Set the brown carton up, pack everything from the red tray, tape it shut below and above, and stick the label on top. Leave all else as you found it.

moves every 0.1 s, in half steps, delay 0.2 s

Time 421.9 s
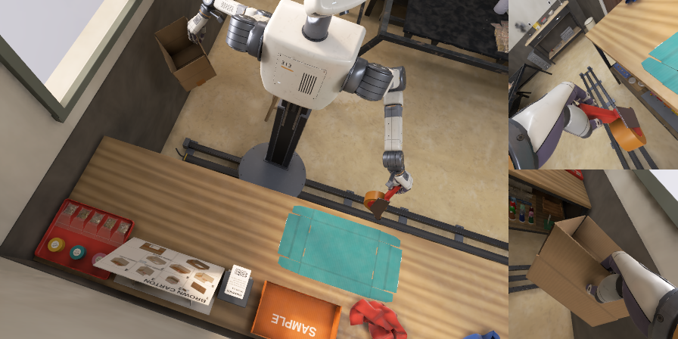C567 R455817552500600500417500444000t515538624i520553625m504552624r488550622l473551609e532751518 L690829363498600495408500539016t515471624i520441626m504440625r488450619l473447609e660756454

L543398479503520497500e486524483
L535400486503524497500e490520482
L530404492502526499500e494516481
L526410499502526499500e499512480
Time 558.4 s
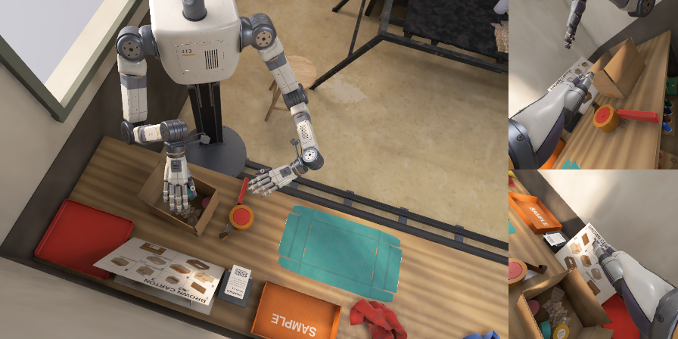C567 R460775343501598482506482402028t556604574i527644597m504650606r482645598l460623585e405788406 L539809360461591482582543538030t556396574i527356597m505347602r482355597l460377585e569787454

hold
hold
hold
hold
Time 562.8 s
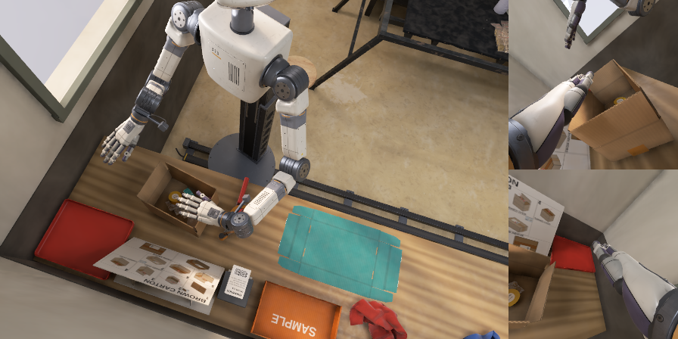C567 R409775378487598488430482431028t556604574i527644597m504650606r482645598l460623585e420787462 L474809331461591517583543463030t556396574i527356597m505347602r482355597l460377585e564787370

hold
hold
hold
hold
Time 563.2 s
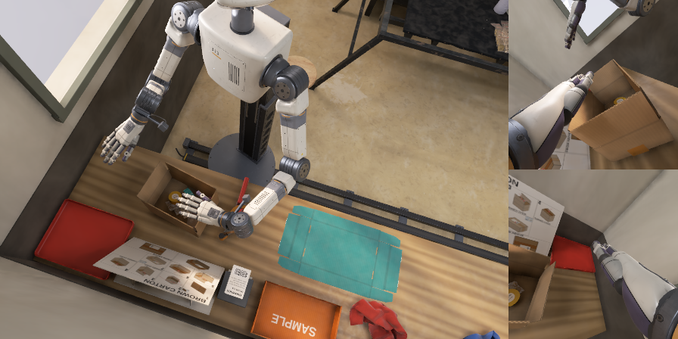C567 R409775378488598488430482431028t556604574i527644597m504650606r482645598l460623585e420787462 L474809331461591517583543463030t556396574i527356597m505347602r482355597l460377585e564787370

hold
hold
hold
hold
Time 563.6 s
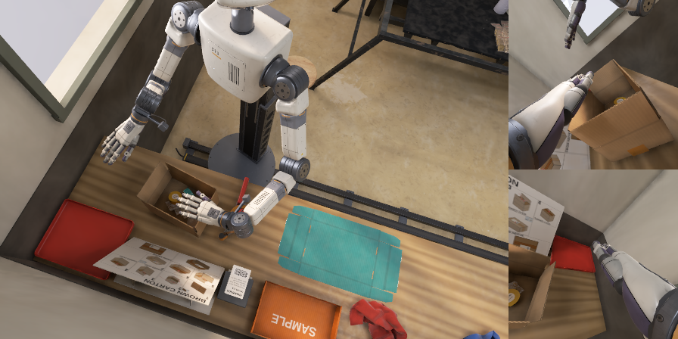C567 R409775378487598488430482431028t556604574i527644597m504650606r482645598l460623585e420787462 L474809331461591517583543463030t556396574i527356597m505347602r482355597l460377585e564787370

hold
hold
hold
hold
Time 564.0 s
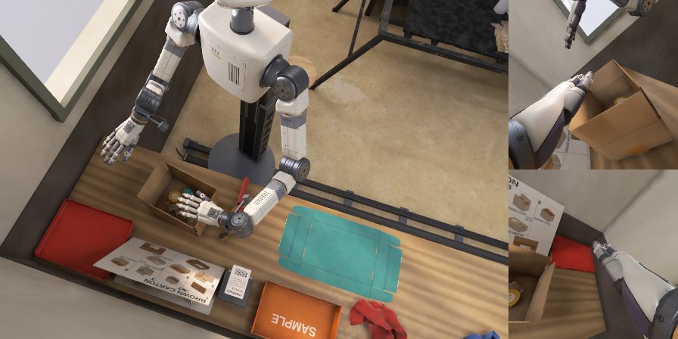C567 R409775378487598488430482431028t556604574i527644597m504650606r482645598l460623585e420787462 L474809331461591517583543463030t556396574i527356597m505347602r482355597l460377585e564787370

hold
hold
hold
hold
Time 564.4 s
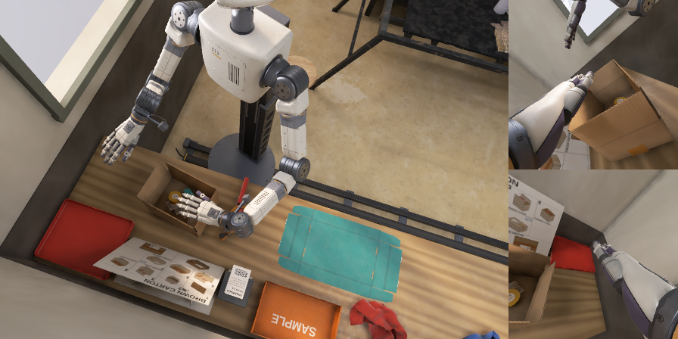C567 R409775378487598488430482431028t556604574i527644597m504650606r482645598l460623585e420787462 L474809331461591517583543463030t556396574i527356597m505347602r482355597l460377585e564787370

hold
hold
hold
R499504498497484500500 L500512500
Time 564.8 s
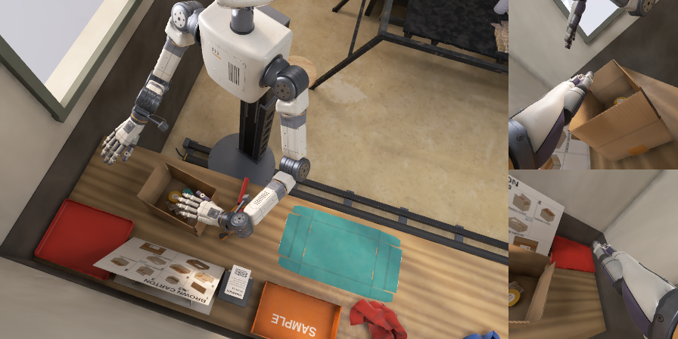C567 R409775378487598488430482431028t556604574i527644597m504650606r482645598l460623585e420787462 L474809331461591517583543463030t556396574i527356597m505347602r482355597l460377585e564787370

R497510497492464499500 L502524499
R495520494487444500500 L499532498
R493526492484430503500 L499532498
R493532492483424504500 L499522498
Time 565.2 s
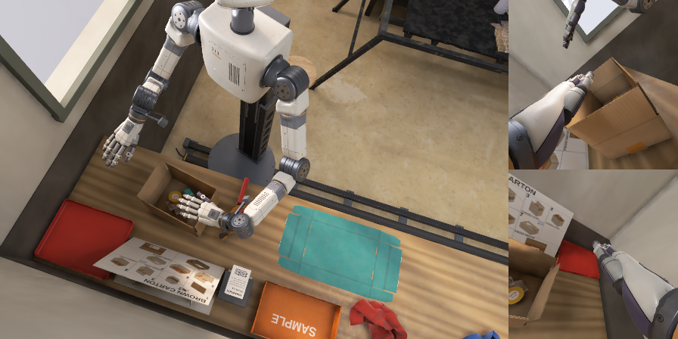C567 R409778377491598480449479417028t556604574i527644597m504650606r482645598l460623585e417788471 L474814330461590518583543463030t556396574i527356597m505347602r482355597l460377585e564787371

R495536491482422507500 L500508500
R497542490485426507500
R497546490490432506500
R495548488494438505500m500499500
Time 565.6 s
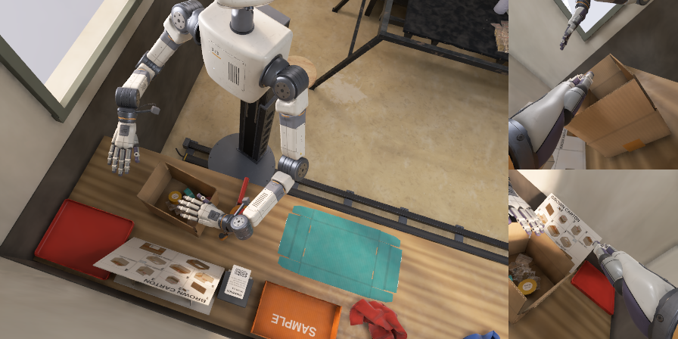C567 R409785375502595468502468405028t556604574i527644597m504650606r482645598l460623585e407782487 L474816330461590517583543463030t556396574i527356597m505347602r482355597l460377585e563787371

R497554490498438504500m500503496e476480481
R499562490501438502500
R502568490502438499500
R502574493499438493500
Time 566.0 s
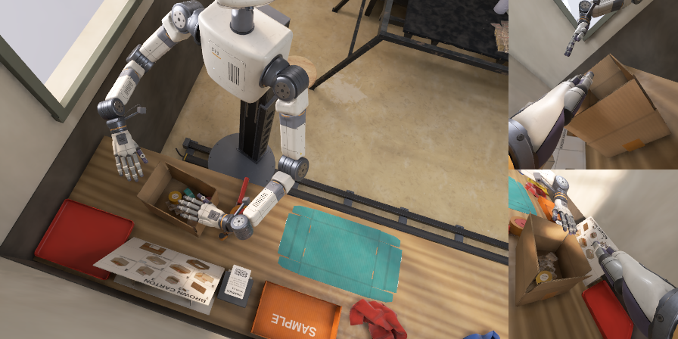C567 R409797373514594470545467417028t556604574i527644597m504649607r482645598l460623585e402777484 L474816330461591517583542463030t556396574i527356597m505347602r482355597l460377585e563787371

R503576495495438488500
R502560496492452488500
R502546499492466491500
R501524502495482497500
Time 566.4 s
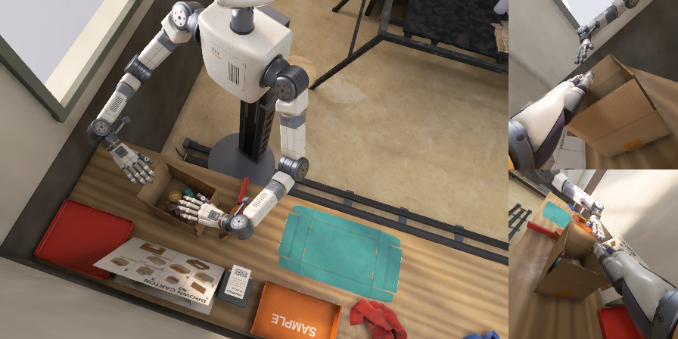C567 R410812372532592477573460444028t556604574i527644597m504650607r482645598l460623585e403777469 L474816330461591517583542463030t556396574i527356597m505347602r482355597l460377585e563787371

hold
hold
hold
hold
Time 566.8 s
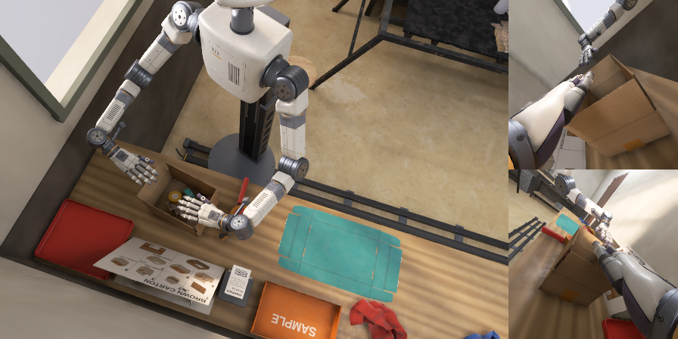C567 R410815372535591477576458451028t556604574i527644597m504650606r482645598l460623585e404777466 L474816330461591517583542463030t556396574i527356597m505347602r482355597l460377585e563787371

hold
hold
R500500500
hold
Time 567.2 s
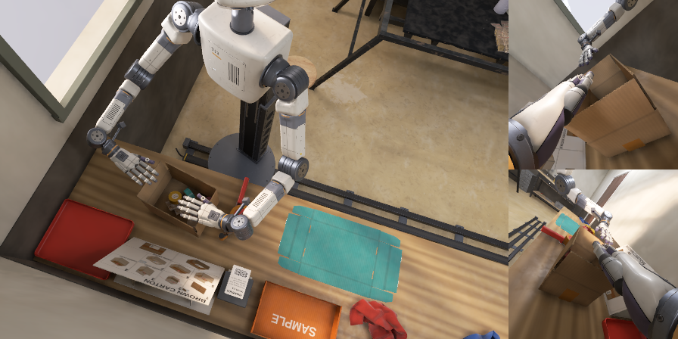C567 R410815372535591477576458451028t556604574i527644597m504650606r482645598l460623585e404777466 L474816330461591517583543463030t556396574i527356597m505347602r482355597l460377585e563787371

hold
hold
hold
hold
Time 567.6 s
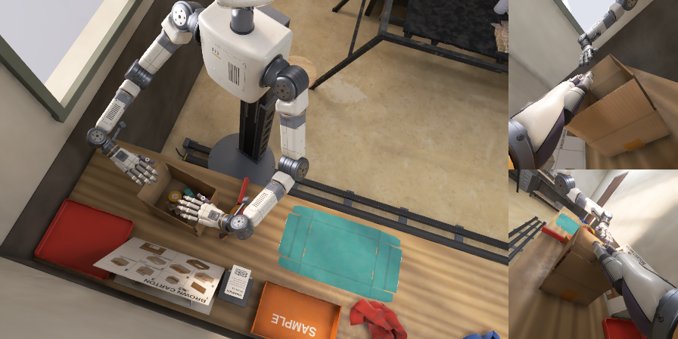C567 R410815372535591477576458451028t556604574i527644597m504650606r482645598l460623585e404777466 L474816330461591517583543463030t556396574i527356597m505347602r482355597l460377585e563787371

R490514506 L498512501
R479528510 L497526503
R484538509 L494538502
R493540504 L496542501
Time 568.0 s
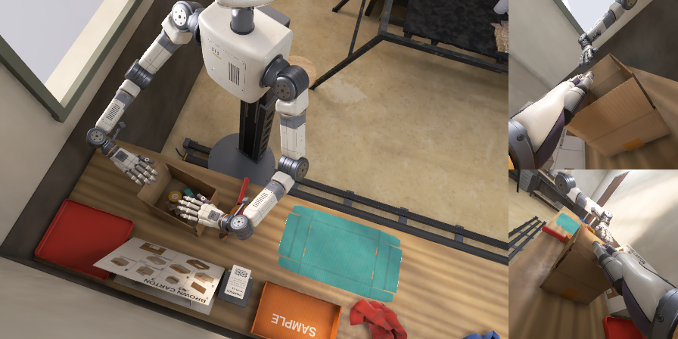C567 R408818373535591477576458451028t556604574i527644597m504650606r482645598l460623585e404777465 L474819331461590517583543463030t556396574i527356597m505347602r482355597l460377585e563788372

R506534498 L496534501
R516520491500500500500 L494522502
R525510486 L494512505t499500500
R530508482 L494514505t499500501
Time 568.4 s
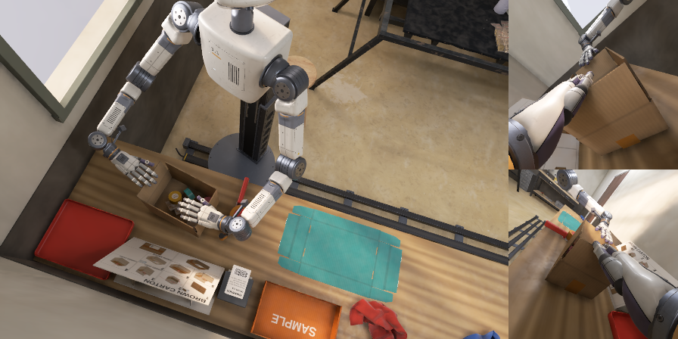C567 R409824372536591477576458451028t556604574i527644597m504650606r482645598l460623585e406778464 L472825331461590518583543463030t556396574i527356597m505347602r482355597l460377585e560789373

R534510478t499500500 L491514505t501501501
R539516477t499500501 L488514505t502501501
R543524476t501499502m500503495 L487516506t499500501
R543534476m500503495 L487516506t499500502
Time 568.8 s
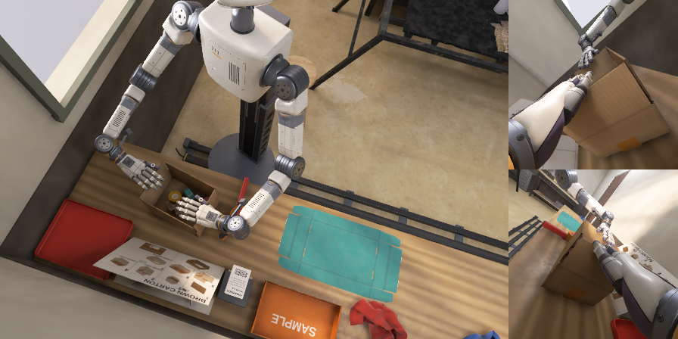C567 R416825369536590477576457451028t556605572i527644597m504650606r482645598l460623585e409780461 L471825332461591518583543463029t555396573i527356597m505347602r482355597l460377585e559789373

R540544479t499499503m500503495 L488516505
R531552481t499498505m500503495 L487516503498498501500t501501502
R521552487t499497506m500502495 L489514502t498500501
R509546492t499496507m500502496l500498502 L492514499500500500500t497500501
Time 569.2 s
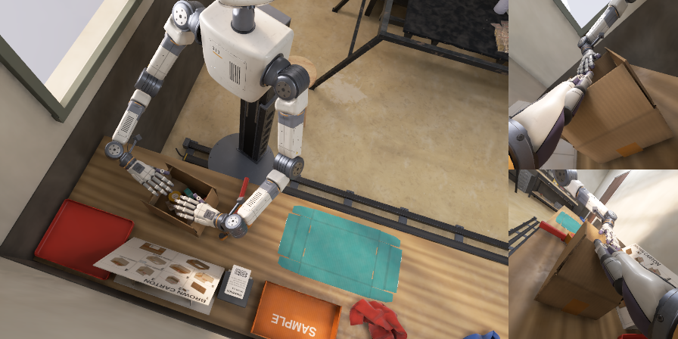C567 R426830364537590476576456452027t556606570i527644597m504653603r482645598l460624584e414782458 L469826334461590517583543464030t556396574i527356597m505347602r482355597l460377585e558790374

R500532497t500496507 L493514498t501501501
Rm500500501l499497504
Rt500499502m500499502
Rl500498503 L502512499t501501501
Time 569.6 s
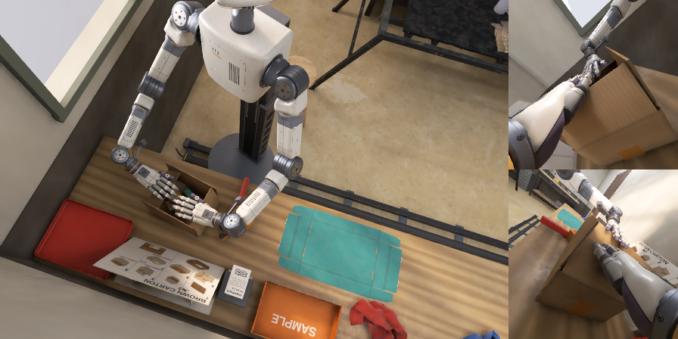C567 R427835363536590476576457451032t555603577i527644596m504655599r482645597l460624584e416783456 L467826334461590517583543464030t555396574i527356597m505347602r482355597l460377585e558790374

Rl500497504
Rt501500500
Rt501500499i499499501r500499501
Rt501500499l501497504
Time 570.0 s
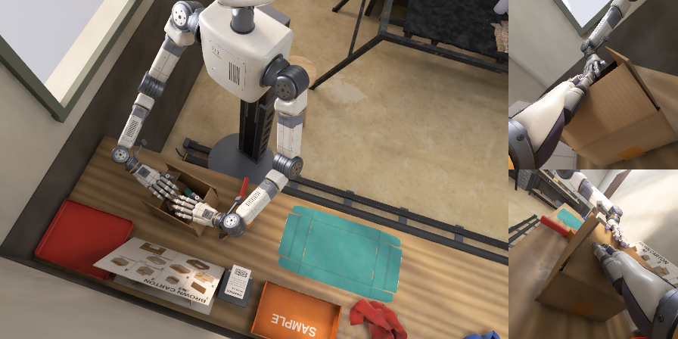C567 R428835363536590476576457451031t555602577i527644596m504653602r482645597l460623585e416783457 L467826334461590517583543464030t556396574i527356597m505347602r482355597l460377585e558790374

Rt499502498l501496504 Lt500500501
Rt500501498i500499501
Rt500501498l501496504 Lt499500501
Rt501500499i501500500l500499501 Lt500501501
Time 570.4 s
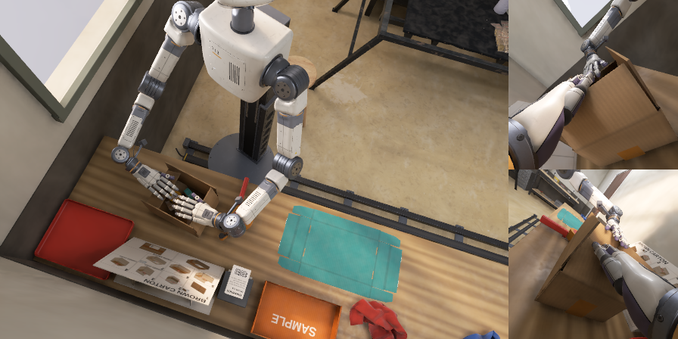C567 R428835363536590476576457451030t556603575i526643597m504653602r482645598l460622586e416783457 L467826334461590517583543464030t557397574i527356597m505347602r482355597l460377585e558790374

R497506500t499501500l500499500 Lt498500501
R488506505505500503500 L499514498t501501501
R479506513507500508500l500499501 L497514500t499500501
R466508524509500513500t498501500r500500501 L497516503
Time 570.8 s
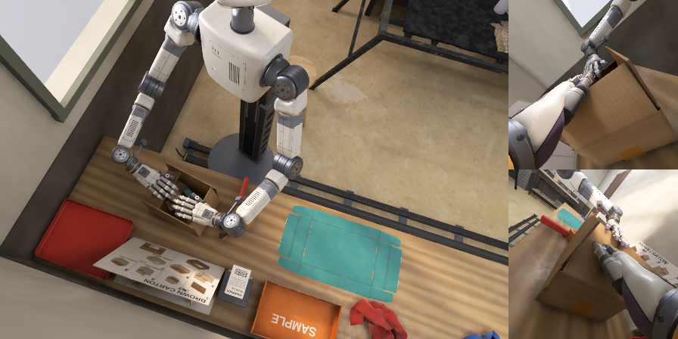C567 R427835363535591477576458451030t556604574i527644596m504653602r482645597l460622586e416783457 L467826334461590517583543464030t556396574i527356597m505347602r482355597l460377585e557790374

R455510534514500519500t497501500 L493518504
R449508533523500530500t501500500r500497504l500501499 L485522505t500501501
R451506529530502540500i499496505m500498503r500496505 L478528508501500502500
R460498518531502542500t501499500i499497504m500494508r500500499e463470506 L471538512t500501501
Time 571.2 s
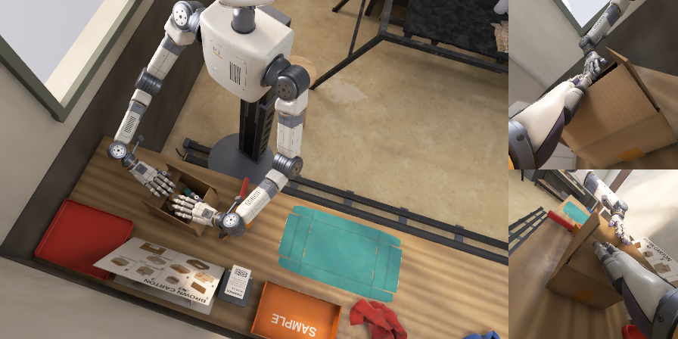C567 R420835369522596485581474448032t554605574i527645595m504658595r482646596l460621587e411781461 L466827335461590517583543464029t555396574i527356597m505347602r482355597l460377585e556790374

R477494510527500537500t501500500m500494508r500499500e471472494 L469548516t501501502
R490492503519500528500t499500500m500493508r500499500 L472556516500500503500t500501502
R496494501514500519500t501500500i500499500m500492509r500500501 L475558514t501501502
R496498501510500512500t499500500m500492509 L478556511t502501501
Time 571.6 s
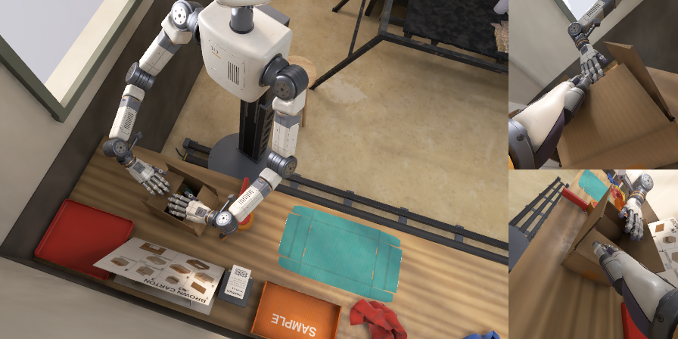C567 R413833373496600502584504446032t556604574i526643598m505657597r482644597l460622586e405776461 L459834338460590518583543464029t554396574i527356597m505347602r482355597l460377585e551791376

R494496502i500501499 L479554510
R494478511499504498500m500493508r500500499 L484548506t503502501
R491456521495508491500m500493508r500499500 L490540503t501501501
R499438530488516484500t501500500m500498503 L495530504498500501500t502501500
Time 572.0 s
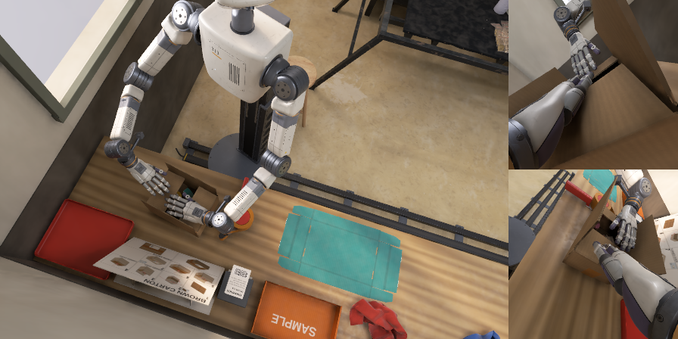C567 R412830374492600504583509445029t555604574i526644597m505652603r482645598l460622585e403775462 L455844340460590518582544464031t556397575i527356596m505347601r482355597l460377585e545792377

R517432532480524477500m500503497r500499500 L497520503t500500499m500501502r500501501
R547444533474534473500m500504495r500499500 L497512503
R574460531472540471500r500503496 Li500501501r500501502
R590482528473538475500
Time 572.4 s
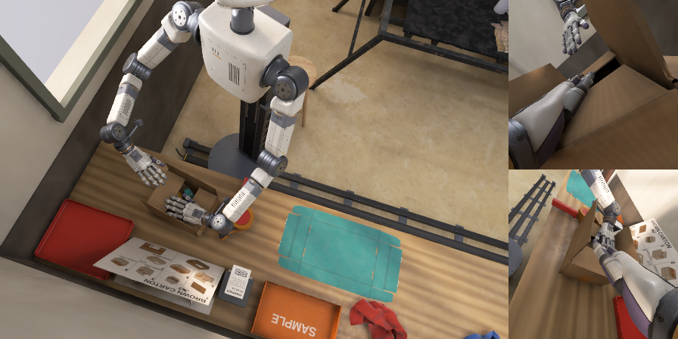C567 R417817380507599491572489432029t556604574i526643597m505652604r483640603l460622585e402777479 L454848340458589518582545464032t556397575i527356596m505345601r483355597l460377585e543792377

R596500523475536480500 Lt503501500i500502502m500501501
R596516520478532484500 Lr500501501
R594524517482528489500
R577522513485524492500 Lt499499499m500502502
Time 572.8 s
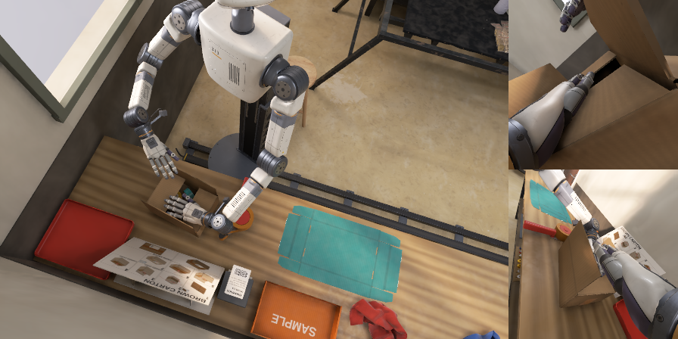C567 R437816385517594470548466419029t556604574i526643597m505653602r483642602l460622585e414786498 L454848340458589518582545464032t558398575i527356596m504346601r483355597l460377585e543792377

R553516510490516495500 Lm500503503r499500499
R528510505495508497500
Lt498499500r500501500
hold
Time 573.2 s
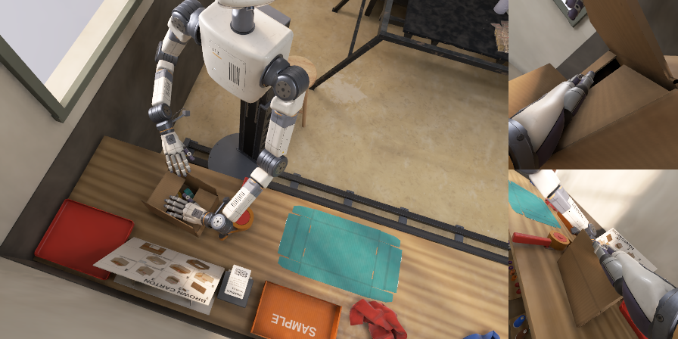C567 R449819387516591461536457417029t556604574i526643597m505653602r483642602l460622585e426791506 L454848340458589518582545464031t557397574i527357597m504346601r482355597l460377585e542792377

Lt498499500
Lt498499500
Lm500503503
Lt498500501
hold
Lm500503504
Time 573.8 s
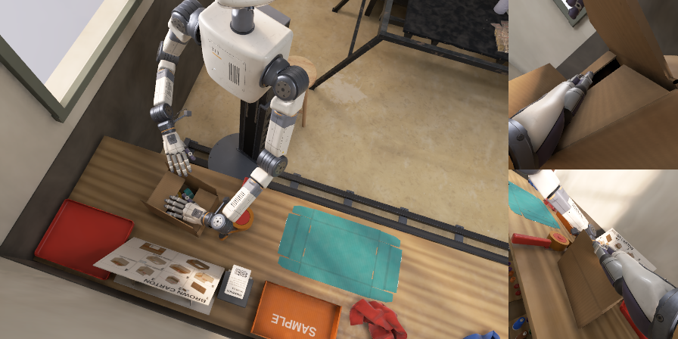C567 R449819387517590461536457417029t556604574i526643597m505653602r483642602l460622585e426791506 L454848340458589518582545464029t555395574i527357597m504347601r482355597l460377585e543792377

Lt501500500
Lt501500500
Lt501500500
Lt501500500
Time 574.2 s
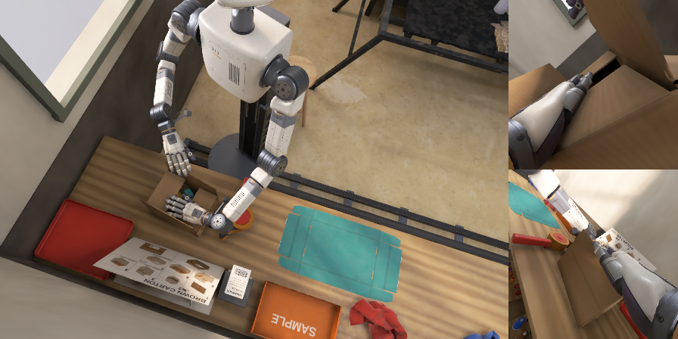C567 R449819387517590461536457417029t556604574i526643597m505653602r483642602l460622585e426791506 L454848340459589518582545464029t555396575i527357597m504347602r482356597l460377585e543792377

Lt501501500
Lt502501500
Lt501500500
hold
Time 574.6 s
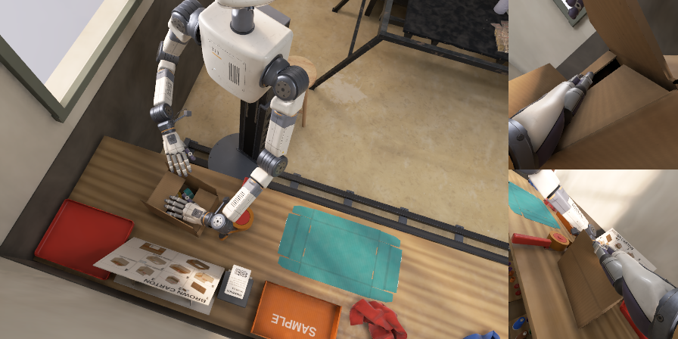C567 R449819387517590461536457417029t556604574i526643597m505653602r483642602l460622585e426791506 L454848340459589518582545464030t555396575i527357597m504347602r482356597l460377585e543792377

hold
Lt500500499
Li500500501
Lt499500500
hold
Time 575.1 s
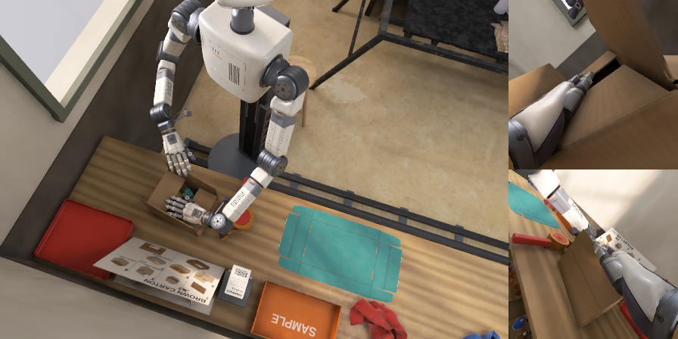C567 R449819387517590461536457417029t556604574i526643597m505653602r483642602l460622585e426791506 L454848340459589518582545464030t556396574i527357597m504347602r482356597l460377585e543792377

Lt501500500
Lt501500500
Lt499500500i501500500
Lt499500500
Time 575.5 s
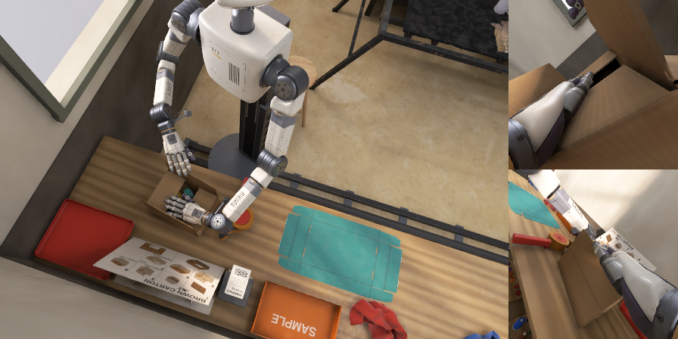C567 R449819387517590461536457417029t556604574i526643597m505653602r483642602l460622585e426791506 L454848340459589518582545464030t556396574i527356597m504347602r482356597l460377585e543792377

Lt499500500
hold
Lt501500500
Li500500499
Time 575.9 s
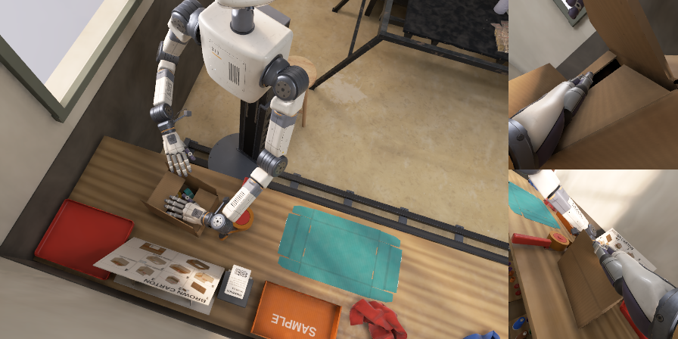C567 R449819387517590461536457417029t556604574i526643597m505653602r483642602l460622585e426791506 L454848340459589518582545464030t555396574i527356597m504347602r482356597l460377585e543792377

Lm501503503
Lt499500500i499500499
hold
Lt498500500i500499497
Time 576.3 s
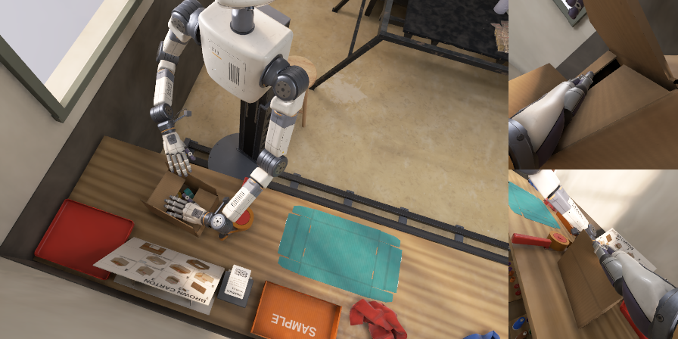C567 R449819387517590461536457417029t556604574i526643597m505653602r483642602l460622585e426791506 L454848340459589518582545464029t556396574i527357598m504347603r482356597l460377585e543792377

Li500499497m500502502
Lt501500501i500498496
Lt502501501i500497495m500501501
Li500497493
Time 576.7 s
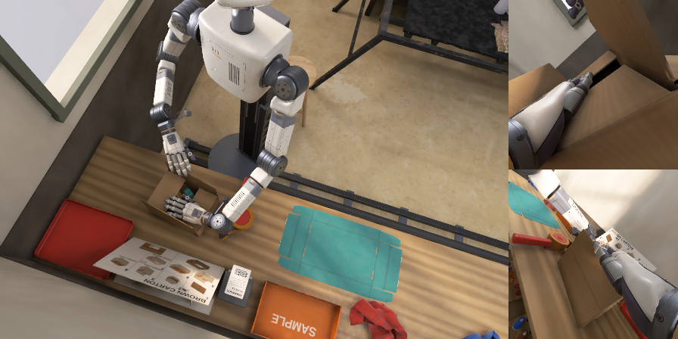C567 R449819387517590461536457417029t556604574i526643597m505653602r483642602l460622585e426791506 L454848340459589518582545464028t553396574i527358599m504347603r482356597l460377585e543792377

Lt499500500i500496493
Lt498499500i500496493
Lt497499500i500501501
Li500502504
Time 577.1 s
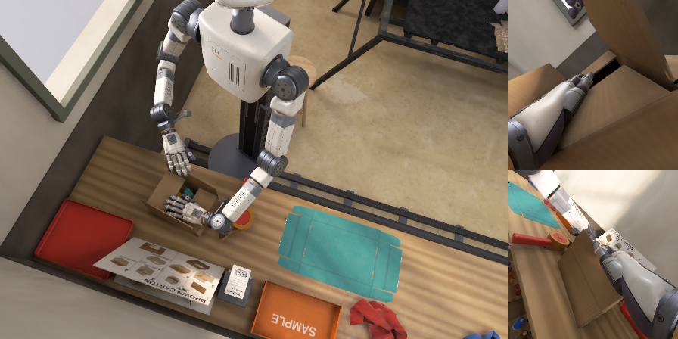C567 R449819387517590461536457417029t556604574i526643597m505653602r483642602l460622585e426791506 L454848340459589518582545464031t554396575i527355593m504346601r482356597l460377585e543792377

Lt499500499i500502504
Lt501500499i500502503m501502503
Lt501500499
hold
